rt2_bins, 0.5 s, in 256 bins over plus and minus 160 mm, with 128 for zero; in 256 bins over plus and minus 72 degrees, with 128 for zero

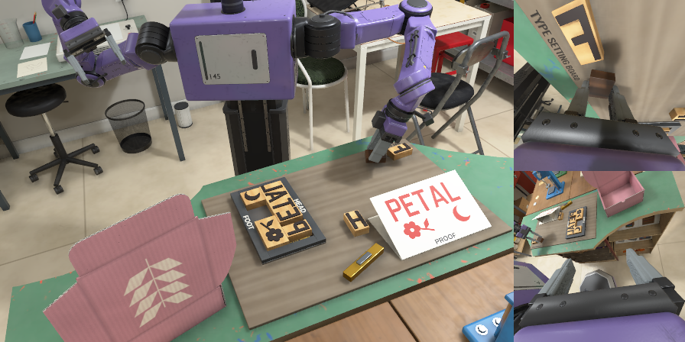R 294 -298 319, 50 55 -67, 58 -79 -22, 94. L 268 391 43, 2 -37 -93, 100 4 0, 37. Base. Camera 1216 276 738, -77 -17 -62, -15 98 -10

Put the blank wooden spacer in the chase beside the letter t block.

0 128 128 128 128 128 128 0 175 73 159 149 124 140 178 128 128 128
